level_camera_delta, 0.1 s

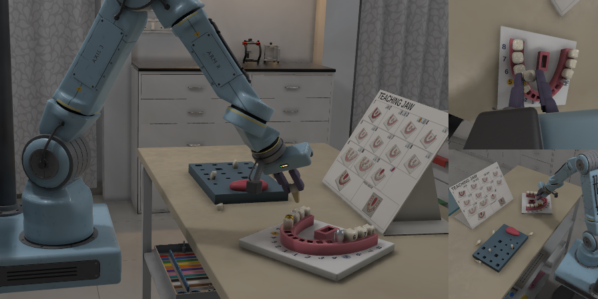R 147 376 1291, 48 83 29, 85 -35 -40, 19. Base. Camera 494, 1 23 97, 100 -3 0

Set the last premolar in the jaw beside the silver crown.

R519499468513530503495 B500500500
